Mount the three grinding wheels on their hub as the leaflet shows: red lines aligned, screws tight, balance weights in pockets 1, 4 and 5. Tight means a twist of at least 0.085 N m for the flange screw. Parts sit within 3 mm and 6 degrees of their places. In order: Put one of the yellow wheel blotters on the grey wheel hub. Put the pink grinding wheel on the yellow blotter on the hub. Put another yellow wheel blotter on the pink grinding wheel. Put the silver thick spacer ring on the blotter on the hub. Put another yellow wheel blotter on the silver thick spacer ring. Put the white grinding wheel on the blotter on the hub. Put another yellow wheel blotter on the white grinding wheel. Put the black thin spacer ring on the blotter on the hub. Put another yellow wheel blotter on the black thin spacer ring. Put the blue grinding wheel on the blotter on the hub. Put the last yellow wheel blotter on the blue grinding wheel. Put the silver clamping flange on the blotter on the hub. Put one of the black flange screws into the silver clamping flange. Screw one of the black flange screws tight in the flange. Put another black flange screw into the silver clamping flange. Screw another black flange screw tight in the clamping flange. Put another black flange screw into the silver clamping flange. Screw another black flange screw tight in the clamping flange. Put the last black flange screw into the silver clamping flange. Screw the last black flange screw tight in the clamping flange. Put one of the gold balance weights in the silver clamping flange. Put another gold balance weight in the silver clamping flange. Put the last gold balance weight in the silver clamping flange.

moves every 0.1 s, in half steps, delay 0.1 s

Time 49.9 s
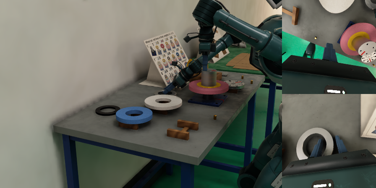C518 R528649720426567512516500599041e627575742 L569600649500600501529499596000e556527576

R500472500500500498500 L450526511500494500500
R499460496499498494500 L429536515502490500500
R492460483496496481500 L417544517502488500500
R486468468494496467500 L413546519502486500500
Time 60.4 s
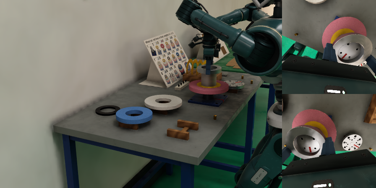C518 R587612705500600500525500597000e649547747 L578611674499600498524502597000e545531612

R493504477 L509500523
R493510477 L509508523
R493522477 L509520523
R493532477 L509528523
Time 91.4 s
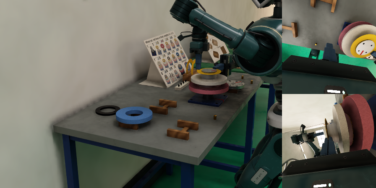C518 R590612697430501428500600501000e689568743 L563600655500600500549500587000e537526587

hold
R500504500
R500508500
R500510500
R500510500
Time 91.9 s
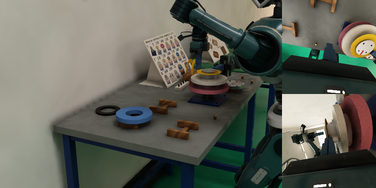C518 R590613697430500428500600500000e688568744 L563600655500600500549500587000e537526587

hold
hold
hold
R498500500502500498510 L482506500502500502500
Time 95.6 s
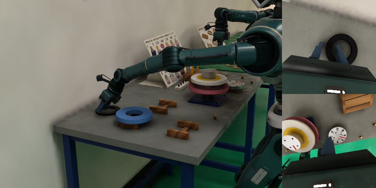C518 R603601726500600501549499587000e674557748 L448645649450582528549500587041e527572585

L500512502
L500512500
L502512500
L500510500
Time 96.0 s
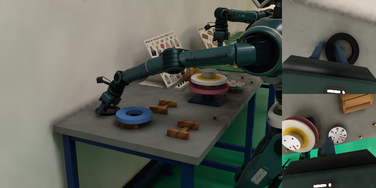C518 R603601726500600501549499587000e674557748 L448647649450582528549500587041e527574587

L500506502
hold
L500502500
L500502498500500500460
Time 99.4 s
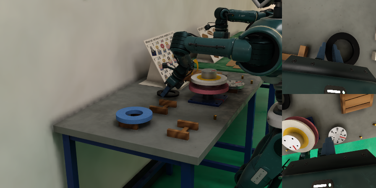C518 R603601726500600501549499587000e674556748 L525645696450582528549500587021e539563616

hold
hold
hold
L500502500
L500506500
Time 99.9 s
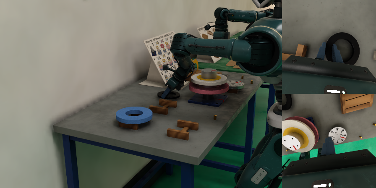C518 R603601726500600501549499587000e674556748 L526646696450582528549500587021e539564616

L500510502
L500510502
L500510500
L500512500
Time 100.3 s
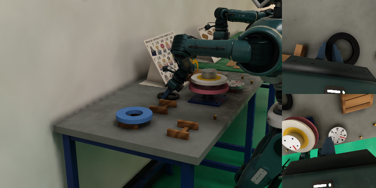C518 R603601726500600501549499587000e674556748 L526648696450582528549499587022e539566616

L500514500
L500500500500500500500
hold
hold
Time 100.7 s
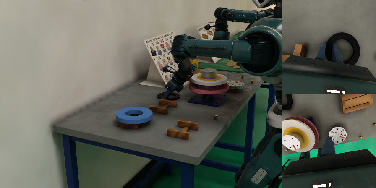C518 R603601726500600501549499587000e674556748 L526648696450582529549499587021e539566616

hold
hold
hold
L500500498498500500520
hold
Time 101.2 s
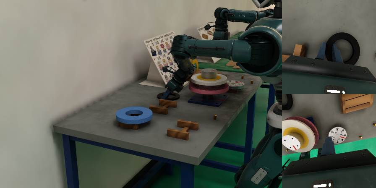C518 R603601726500600501549499587000e674556748 L526648696450582529549499587021e539566616

L500500500
hold
R498502500 L500498500
R484510498 L500492500
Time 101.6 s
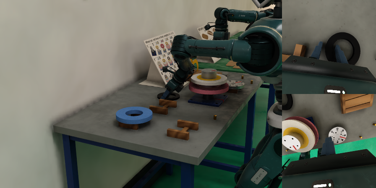C518 R603601726500600501549499587000e674556748 L526649696450582528549500587041e539566616

R464522497 L500482500
R436540497 L498462498499500496500
R416556497 L497442496495500491500
R406562493498500502500 L495430493488500482500
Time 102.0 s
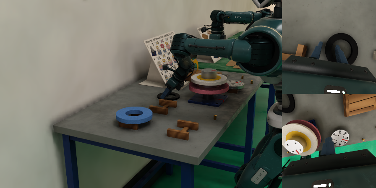C518 R595605725500600500549500587000e666556749 L526644696451583528549499587041e538564615

R402562493 L495428489484500472500
R402562493 L494438487483500463500
R400564493500500502500e405512485 L494456485481500459460
R400564493 L496484485479500459500
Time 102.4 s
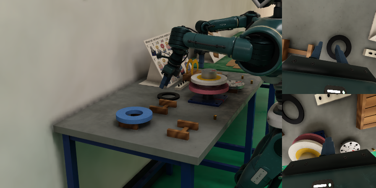C518 R576618724500600499549501587000e647559749 L525630694467592520549499587041e536557611

R400564495499500504500 L498510486481500461500
R402564495 L498538488484502468500
R406562495 L497556490487502476500
R422560496500500502500 L499566494492500485500
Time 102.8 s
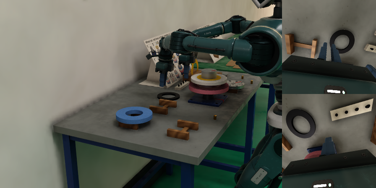C518 R555632722499600498549502587000e627564743 L524631691494600507549496587010e537562613

R440558496 L501564496495500491500
R466546499500500502500 L498548498
R484530500 L500528500
L500512500
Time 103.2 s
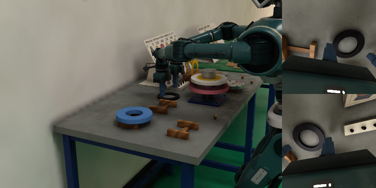C518 R542644720499600497549503587000e615570736 L524643690503600503549496587000e540571617

R500504500
hold
hold
R500502500 L498502500
R500504500 L498504500
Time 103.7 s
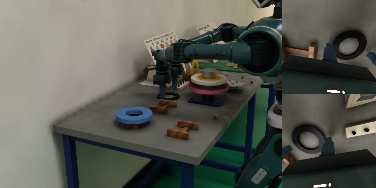C518 R542646721498600498549503587000e615571735 L524645690502600503549496587000e540572617

R498508498 L500506502
R498510498 L500508502
R499512496 L500510500
R499510496 L500512500
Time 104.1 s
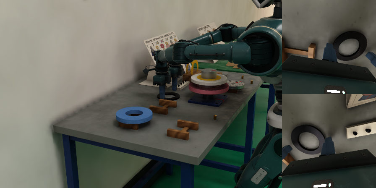C518 R542647720498600498549503587000e614572735 L523646690502600503549496587000e540572618

R499510496 L500510502
R498512498 L500510502
R500512498 L502510502
R500510498 L502510502
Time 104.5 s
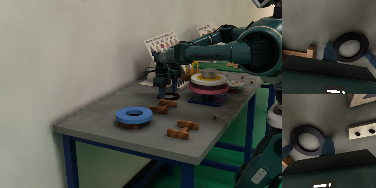C518 R541649720498600498549503587000e614573734 L523648690502600503549496587000e541574618

R498508498 L502506502
L500504502
L500502500
hold
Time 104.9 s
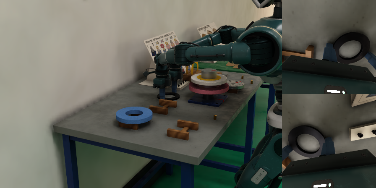C518 R541651719498600498549503587000e613574734 L524650691502600503549496587000e542575619

hold
R497500496 L501500506
R493500489 L505500511
R492500485 L510500513
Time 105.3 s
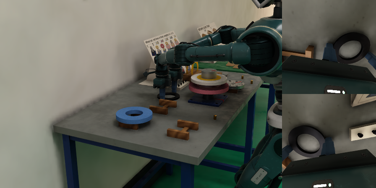C518 R541651719498600498549503587000e613574734 L524650691502600503549496587000e542575619

R492500483 L510498515
R492492483 L512490516
R494480483 L514478514
R499456480 L518456513
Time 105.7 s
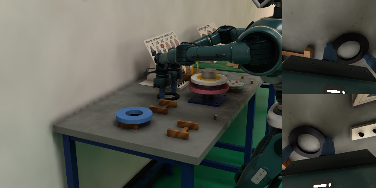C518 R541651719499600499550501587000e612574733 L524650691501600501549498587000e543575621

R505434476 L527436510
R514418474 L535418507
R522412473 L542412506
R524408471 L544406504
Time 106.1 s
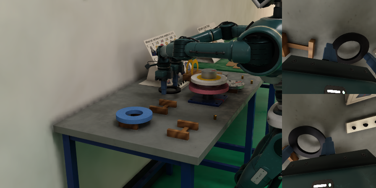C518 R543639718500600500550500587000e615568736 L526638691501600501549499587000e540568618

R524406469 L546406504
R528408470e528454514 L548408502
R531412468e527458512 L552414503
R537424467e531466512 L561424500
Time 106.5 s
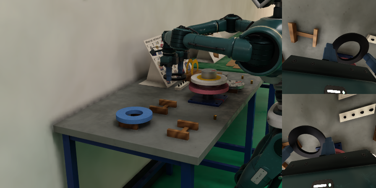C518 R550621716499600500550500587000e621559740 L533620688500600501549499587000e537556613

R543436463e535470513 L567436499
R556450461 L575450496
R564464458 L586462493
R571478455 L594476490506500497500e503472492
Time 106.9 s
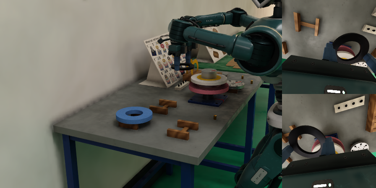C518 R560608712500600501550499587000e630553743 L543607685500600500549500587000e537548610

R577488454 L600486489e505474495
R577496454 L600494489
R573502455 L594500490
R560508460 L581504495
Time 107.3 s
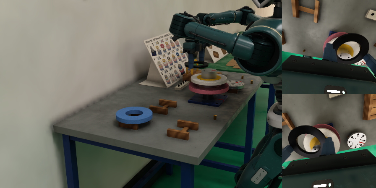C518 R577606707500600501550499587000e642552747 L560605680499600500549500587000e537543608

R545512464 L569508499
R528510470 L552508505
R514506474 L537506509
R503502478
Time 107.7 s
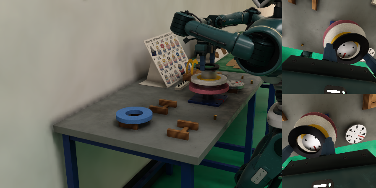C518 R589608703500600501550499587000e649554748 L572607676499600499549501587000e538542610

hold
R492500483 L514496518
hold
hold
R492500483 L514498518
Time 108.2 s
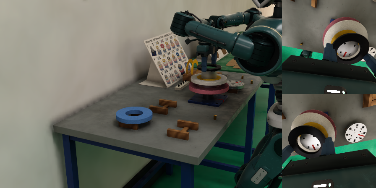C518 R590608703500600501550499587000e650554749 L573608675500600499549501587000e539542610

R492504483 L513500520
R492508485491498505500 L513504520
R492510485 L513506520508500497500
R492510485 L513508520
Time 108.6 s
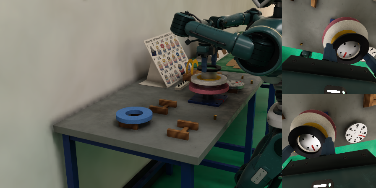C518 R590610703500600500550500587000e650555749 L574609676500600499549501587000e539543610

R492510483493496505500 L514508518
R492508483 L512506518
R492506483 L512502518
hold
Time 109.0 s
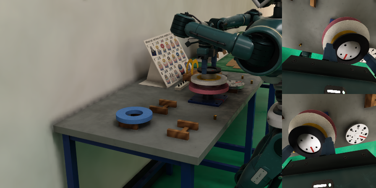C518 R591612703500600500549500587000e651556749 L574611676499600499549501587000e539544611

L514498518
hold
hold
R492504483 L512500518
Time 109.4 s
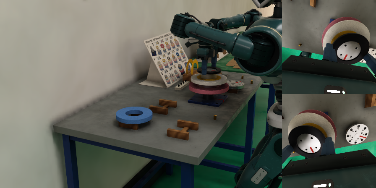C518 R591612703500600500549500587000e651556749 L574612676499600499549501587000e539544611

R492510483 L512506518
R492522483 L514518518
R492528483 L514526518
R490526483 L514524518
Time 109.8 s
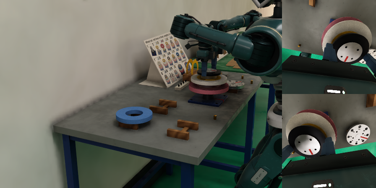C518 R591616703500600500549500587000e651557749 L574615676499600499549501587000e538545611

R490520483 L512518518
R490512483 L514510518
R492508483 L514504518
hold
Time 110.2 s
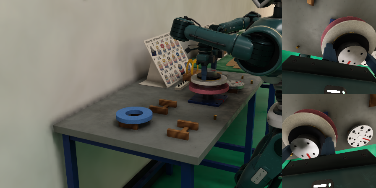C518 R591620703500600500549500587000e651559749 L574619676499600499548501587000e538548612

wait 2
L512498518
R490500483
Re496494499 L512498518
R490502483 L512500518
hold
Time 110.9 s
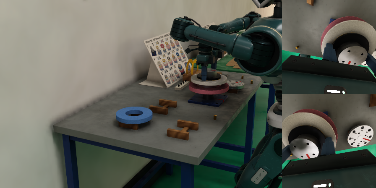C518 R591620703500600500550500587000e651559749 L574619676499600499549501587000e538548612

hold
R494502487 L510500513
R497502492 L507498509
R502500500 L502496500
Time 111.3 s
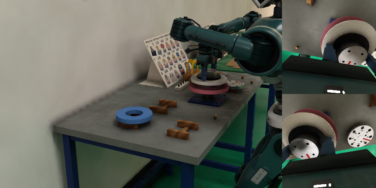C518 R591620703499600500549501587000e651558749 L574619676500600500549500587000e538548612

R505494511496496503500 L497490492
R506480527498490502500 L492476485
R502468543500482502500 L489464478
R496468558500472500500 L487464476
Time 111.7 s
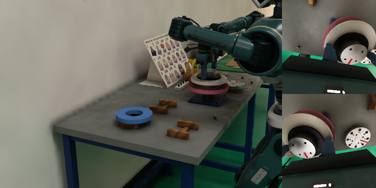C518 R592618707498600498545503589000e655559749 L573616674501600503549497587000e536547608

R491476569500462500500 L485470474
R489484579502456500500 L485476474498500500500
R487490583502452500520 L487480474
R487494583502450500500 L487482474
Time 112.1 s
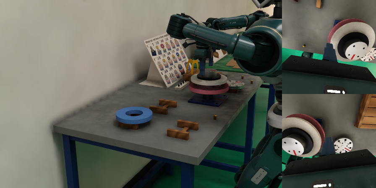C518 R589613722498600497519503598000e661558749 L570610668501600503549497587000e534543602

R485494583502450500500 L485482474498500502500
R485496583504452501500 L486480472
R485498585504450499500e494492499 L487480474
R487500583502450498500 L485482474498500500500e496486471
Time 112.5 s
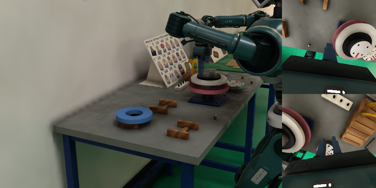C518 R586612739499600498483502599020e662559749 L567606663500600502549498587000e533541596

R485498585502450500500 L485482474
R485500583502450500500 L485480474498500500500
R485500585504450501500 L489482474
R487498583504452501500 L491486481
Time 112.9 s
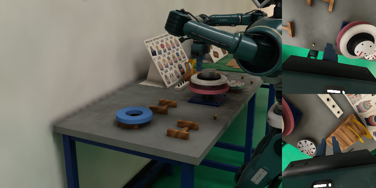C518 R583612757500600498449502586020e658557749 L564602657500600501549499587000e532539590

R487500583502452500500 L494490487
R485504579502454500500 L497496494
R486508571502458500500
R488516557502464500500
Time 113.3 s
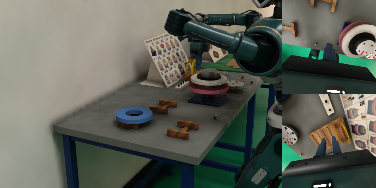C518 R580612774501600499424501565020e652558749 L563600655500600501549499587000e531538586

R492520545502472500500
R494520531502482500500
R495514520502490500500
R497508508
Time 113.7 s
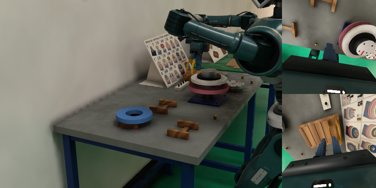C518 R578616783501600500414501550020e645559748 L563600655500600500549500587000e531538586

R500502502502498500500
hold
hold
R500504502
R501510504
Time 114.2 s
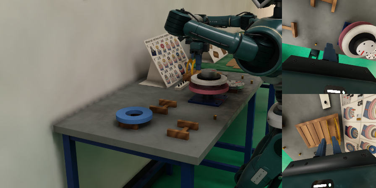C518 R578617783501600501413500549020e645560748 L563600655500600500549500587000e531538586

R503518506
R503522508
R503520506
R501514504
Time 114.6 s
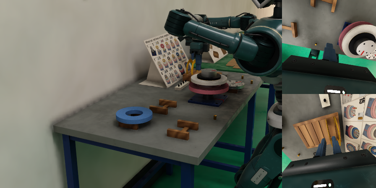C518 R578620784501600501413500549020e645561748 L563600655500600500549500587000e531538586

hold
hold
hold
R500500500500500500480
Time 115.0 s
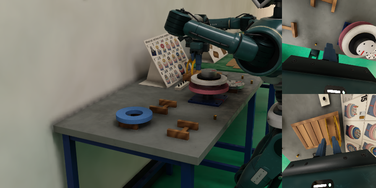C518 R579622785500600501413500549020e644562748 L563600655500600500549500587000e531538586

hold
hold
hold
hold
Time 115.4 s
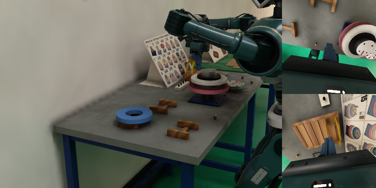C518 R579622785500600501413500549001e644562748 L563600655500600500549500587000e531538586

hold
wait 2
R500488500
R500474500
R500452500
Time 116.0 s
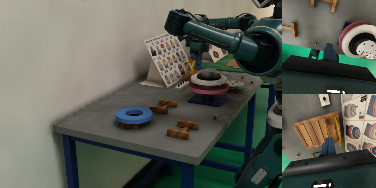C518 R579620785501600501413500549000e644562748 L563600655500600500549500587000e531538586

R501436496498502502500
R503426480490508501500
R507426461480516497500
R509432433466528495500
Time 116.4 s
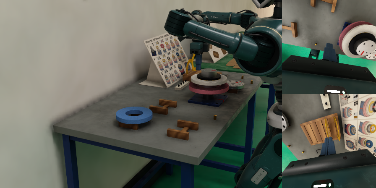C518 R579607782500600496415502552000e645557748 L563600655500600500549500587000e531538586

R514440409454540494500
R516448395446546493500
R517454387444548493500
R515460385443550492500
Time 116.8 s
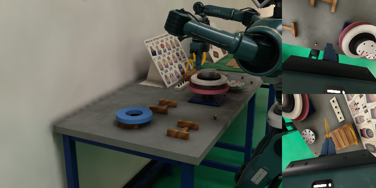C518 R582594764499594465433526570000e648555748 L563600655500600500549499587000e531538586

R515466385441550492500e566516505
R513476385441550492500e576518502
R513486385441550492500
R513500389443550492500
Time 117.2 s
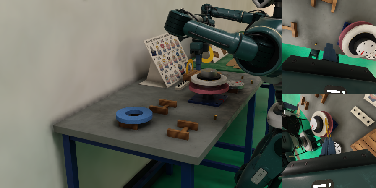C518 R585588739485573433462558572000e661558749 L563600655500600500549499587000e531538586

R510514394442550494500
R508526398440550494500
R509536402440550494500
R508546408443552492500
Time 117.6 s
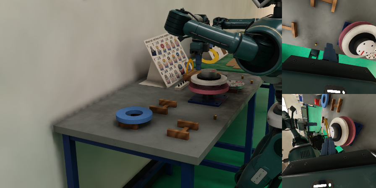C518 R588591718462544419488585551000e680564747 L563600655500600500549499587000e531538586

R508552414444550493500
R506556426450544493500
R506556442460536495500
R505548462474524497500
